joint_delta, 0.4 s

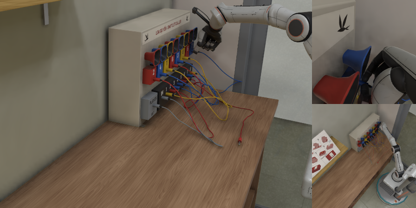R joints 29 41 57 -38 49 65, 803 -442 191, 46 5 -89, 10 -99 0, 0, tips 21 52 154, 26 79 158, 9 64 89, -14 61 80, -31 59 73. Torso joints 425. Base. Camera 166 1379 684, 39 -84 -37, -90 -43 4

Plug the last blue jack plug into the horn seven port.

R502491510502498499500t500499500i500501500m500500500r499499500l500500501 B501500501
